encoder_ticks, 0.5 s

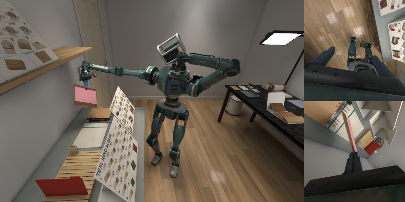R joints 89 74 -63 45 -66 93 -29, 490 -588 1165, 50 49 -71, -23 87 44, 0. L joints 152 42 -111 112 139 -97 64, 311 162 1270, 0 0 -100, 0 -100 0, 110. Torso joints 442. Base. Camera 1094 447 1649, -74 -46 -50, -53 84 2
3065,2889,1328,2562,1297,3111,1721,0,3775,2528,789,3319,3629,947,2777,110,442,0,0,2048

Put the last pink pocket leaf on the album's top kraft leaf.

3066,2890,1327,2568,1296,3111,1725,0,3775,2532,788,3320,3628,947,2776,110,442,-35,-25,1979
